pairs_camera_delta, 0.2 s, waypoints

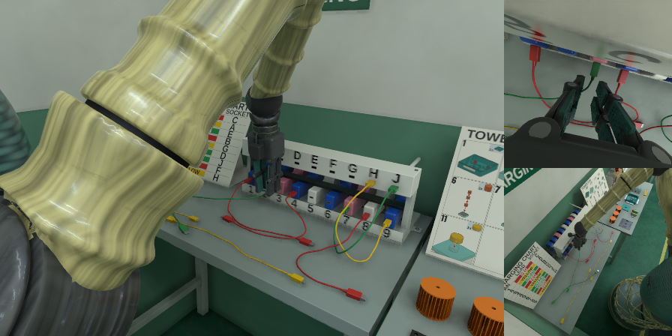R 42 45 914, 6 90 43, 78 23 -59, 23. Base. Camera 435, 2 -94 -34

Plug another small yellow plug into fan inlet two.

position x=-30 y=-3 z=-12 rotation rx=-0.4 ry=+10.2 rz=+3.8 | base forward=+0 left=+0 turn_left=+0.0
